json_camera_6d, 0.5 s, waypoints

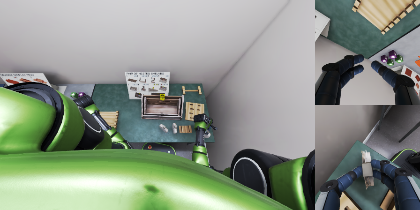R 424 223 892, 30 73 62, -78 56 -28, 13, tips 0 -15 145, 12 14 147, -12 15 146. L -501 3 775, -19 -10 98, -86 50 -11, 14, tips 0 16 145, 12 -16 147, -12 -15 147. Base. Camera 1021, 0 -42 -91
{"right": {"position": [0.424, 0.223, 0.892], "rotation": [0.550, 0.396, -0.736, -0.779, 0.560, -0.281], "gripper": 0.013, "thumb": [0.000, -0.015, 0.145], "index": [0.012, 0.014, 0.147], "middle": [-0.012, 0.015, 0.146]}, "left": {"position": [-0.501, 0.003, 0.775], "rotation": [0.480, 0.858, 0.186, -0.856, 0.504, -0.114], "gripper": 0.014, "thumb": [0.000, 0.016, 0.145], "index": [0.012, -0.016, 0.147], "middle": [-0.012, -0.015, 0.147]}, "base": [0.000, 0.000, 0.000]}

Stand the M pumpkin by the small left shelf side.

{"right": {"position": [0.424, 0.208, 0.860], "rotation": [0.550, 0.394, -0.737, -0.779, 0.560, -0.282], "gripper": 0.000, "thumb": [0.000, 0.000, 0.138], "index": [0.012, 0.001, 0.141], "middle": [-0.012, 0.003, 0.142]}, "left": {"position": [-0.502, 0.003, 0.776], "rotation": [0.480, 0.858, 0.186, -0.856, 0.504, -0.114], "gripper": 0.015, "thumb": [0.000, 0.016, 0.145], "index": [0.012, -0.015, 0.147], "middle": [-0.012, -0.015, 0.147]}, "base": [0.000, 0.000, 0.001]}
